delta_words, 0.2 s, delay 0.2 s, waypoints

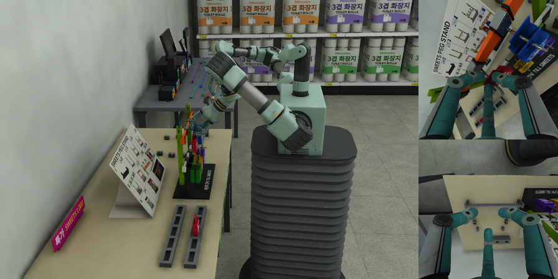R 30 738 2085, -5 100 -4, -57 -6 -82, 44, tips 0 -30 147, 26 15 147, -26 15 146. L -86 759 1658, -68 73 5, 42 34 84, 16, tips 0 16 147, 14 -8 147, -14 -8 146. Base. Camera 1052, -1 44 90, 100 3 0

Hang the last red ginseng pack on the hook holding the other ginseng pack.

R right 0 tipaway 1 open 1t500499499i500500500m500500500 L left 6 up 2 near 2 tipaway 0 open 1t500501500i500500500m500500500 B500500500
